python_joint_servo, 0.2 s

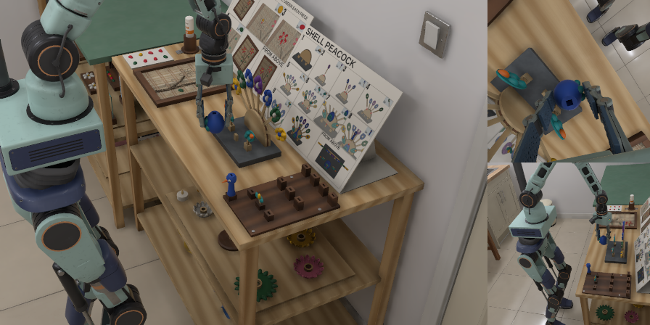R joints 2 34 7 122 -11 24 -53, 432 31 89, 0 0 -100, -92 39 0, 54. Torso joints 430. Base. Camera -171 -1305 1066, 37 70 -61, 89 -45 2
arm.servo_j([0.033, 0.599, 0.129, 2.130, -0.185, 0.420, -0.930])
arm.gripper.move(0.054)
torso.move(0.430)
base.move(0.000, 0.000, 0.000)

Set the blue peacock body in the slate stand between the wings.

arm.servo_j([0.090, 0.633, 0.173, 2.049, -0.246, 0.473, -1.070])
arm.gripper.move(0.045)
